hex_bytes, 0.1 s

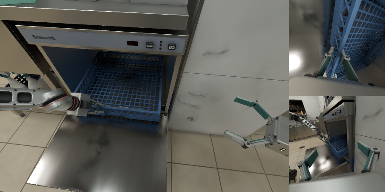R 300 404 242, -84 7 54, 54 -7 84, 144. L -239 612 403, 34 84 42, 10 -47 87, 22. Camera 1060, 0 78 62, 100 0 0

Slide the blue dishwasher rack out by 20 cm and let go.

8008008008008008000027E27777B9800800800FFF
